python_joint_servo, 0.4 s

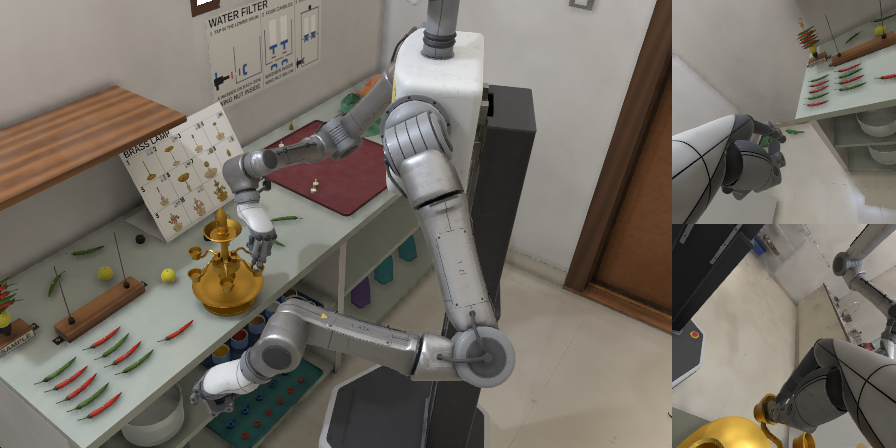R joints 32 17 -51 104 72 -79 -79, 438 82 156, 14 27 -95, -78 63 7, 0, tips 17 41 135, 17 60 136, 7 47 72, -11 45 64. L joints -31 39 19 126 39 -63 12, 344 563 204, 0 0 -100, -99 -17 0, 0, tips 27 -85 102, 31 -119 131, 6 -43 70, -11 -41 64. Torso joints 915. Base. Camera 26 1246 1189, 14 -79 -60, -98 -20 2
right.servo_j([0.557, 0.302, -0.898, 1.813, 1.263, -1.380, -1.373])
right.gripper.move(0.000)
right.move_thumb(0.017, 0.041, 0.135)
right.move_index(0.017, 0.060, 0.136)
right.move_middle(0.007, 0.047, 0.072)
right.move_ring(-0.011, 0.045, 0.064)
left.servo_j([-0.542, 0.678, 0.340, 2.201, 0.673, -1.098, 0.209])
left.gripper.move(0.000)
left.move_thumb(0.027, -0.085, 0.102)
left.move_index(0.031, -0.119, 0.131)
left.move_middle(0.006, -0.043, 0.070)
left.move_ring(-0.011, -0.041, 0.064)
torso.move(0.915)
base.move(0.000, 0.000, 0.000)

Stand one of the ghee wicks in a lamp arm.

right.gripper.move(0.004)
right.move_thumb(0.016, 0.035, 0.135)
right.move_index(0.016, 0.065, 0.136)
right.move_middle(0.007, 0.047, 0.073)
right.move_ring(-0.011, 0.045, 0.066)
left.move_thumb(0.027, -0.085, 0.103)
left.move_index(0.031, -0.118, 0.131)
left.move_middle(0.006, -0.043, 0.069)
left.move_ring(-0.011, -0.041, 0.065)
